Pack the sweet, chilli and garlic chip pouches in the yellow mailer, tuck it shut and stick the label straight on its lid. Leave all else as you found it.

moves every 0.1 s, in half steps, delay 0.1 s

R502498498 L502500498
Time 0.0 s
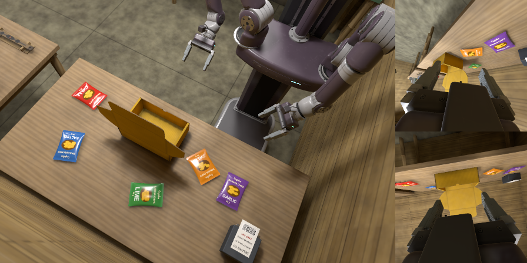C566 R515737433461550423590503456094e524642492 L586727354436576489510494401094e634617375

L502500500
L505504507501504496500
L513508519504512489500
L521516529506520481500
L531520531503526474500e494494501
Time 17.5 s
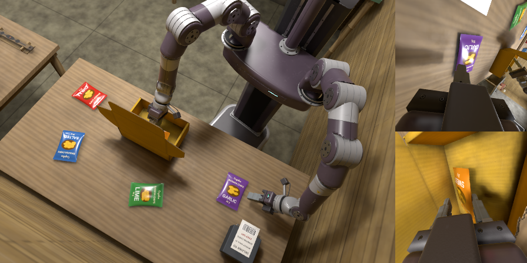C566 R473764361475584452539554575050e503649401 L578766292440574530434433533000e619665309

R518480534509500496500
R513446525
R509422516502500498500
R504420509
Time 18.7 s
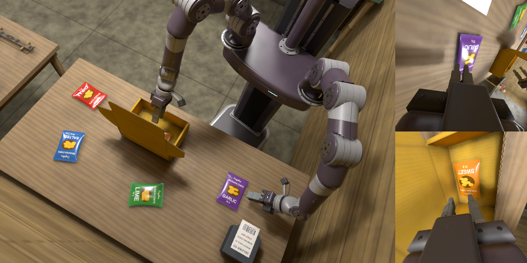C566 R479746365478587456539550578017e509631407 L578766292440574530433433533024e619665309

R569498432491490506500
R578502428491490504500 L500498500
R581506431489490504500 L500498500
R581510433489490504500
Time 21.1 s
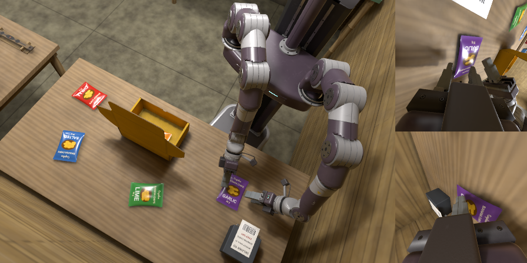C566 R552767302485567427513574566000e560664370 L578766291440574530433433533040e619665309

R491544506 L475524511
R493528507 L478520510
R497514505 L477512514
L474502517
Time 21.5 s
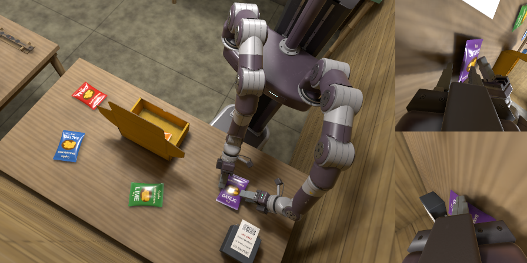C566 R550775302485567427513574566000e559671369 L573771293440574530433433533040e616669309

L470498516
L471498514
R499498504 L474492515
L479484514
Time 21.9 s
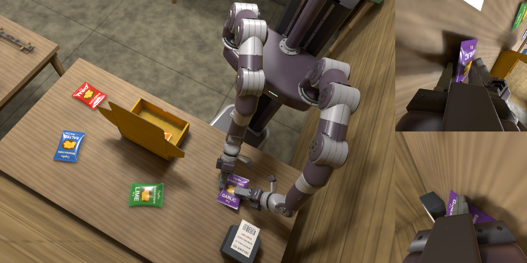C566 R550775302485567427513574566000e559672369 L567771295440574530433433533040e611669310

R497496504 L481478514
R497494504 L479478512
L479480514
R500494500 L479482514
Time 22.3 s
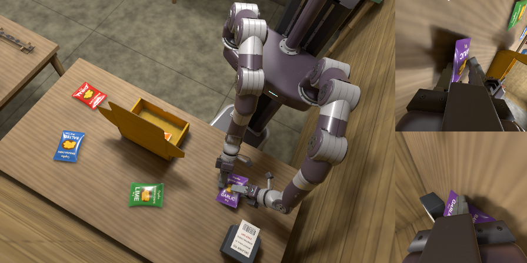C566 R549775303485567427513574566000e558671369 L564768297440574530433433533041e609665312

L484490511
hold
R502498502
hold
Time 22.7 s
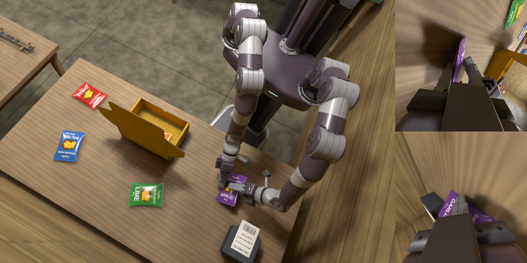C566 R549775303485567427513574566000e558671369 L561766299440574530433433533040e607663313

hold
hold
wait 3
R499500504 L500496502500500500495
hold
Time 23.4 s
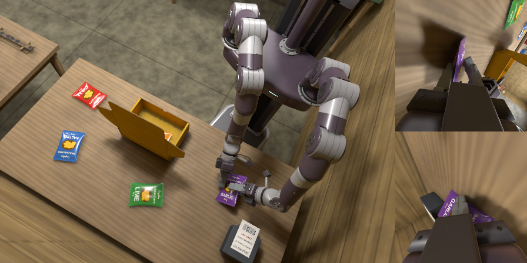C566 R550775303485567427513574566000e558671369 L561766299440574530433433533040e607663313

L500496502500500500495
R500498502
L500498502500500500495
hold
